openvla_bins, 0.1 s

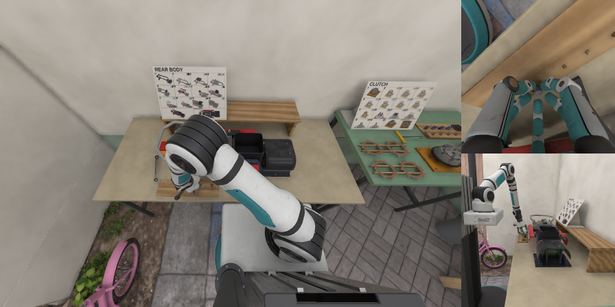R -212 175 913, 0 22 97, 1 -97 22, 25, tips 0 -21 146, 20 -6 147, 12 17 146, -12 16 146, -20 -6 146. Base. Head 0 57. Camera 906, 0 -54 -84

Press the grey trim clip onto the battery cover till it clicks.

128 129 130 128 128 128 41 128 128 128 128 128 128 128 128 128 128 128 128 128 128 128 128 128 128 128 128
